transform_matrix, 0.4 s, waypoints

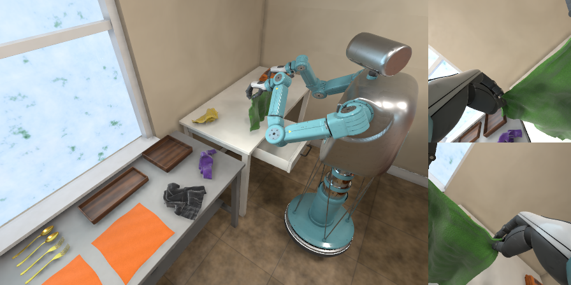R 569 -133 1122, 34 0 -94, 94 0 34, 0, tips 16 42 123, 22 52 126, 3 49 124. L 569 97 1122, 34 0 -94, -94 0 -34, 0, tips 16 -45 122, 21 -56 125, 3 -54 123. Base. Camera 47 1121 1759, 48 -59 -65, -80 -59 -4
right matrix: -0.002 0.940 0.342 0.569 1.000 0.003 -0.002 -0.133 -0.003 0.342 -0.940 1.122; gripper: 0.000; thumb: 0.016 0.042 0.123; index: 0.022 0.052 0.126; middle: 0.003 0.049 0.124
left matrix: 0.003 -0.940 0.341 0.569 -1.000 -0.003 0.001 0.097 0.000 -0.341 -0.940 1.122; gripper: 0.000; thumb: 0.016 -0.045 0.122; index: 0.021 -0.056 0.125; middle: 0.003 -0.054 0.123
base: 0.000 0.000 0.000

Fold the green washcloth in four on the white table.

right matrix: 0.000 0.940 0.342 0.569 1.000 0.001 -0.004 -0.134 -0.004 0.342 -0.940 1.122; thumb: 0.020 0.077 0.103; index: 0.018 0.024 0.110; middle: 0.005 0.039 0.118
left matrix: 0.005 -0.940 0.342 0.569 -1.000 -0.005 0.002 0.098 0.000 -0.342 -0.940 1.123; thumb: 0.020 -0.077 0.103; index: 0.019 -0.030 0.112; middle: 0.004 -0.045 0.118
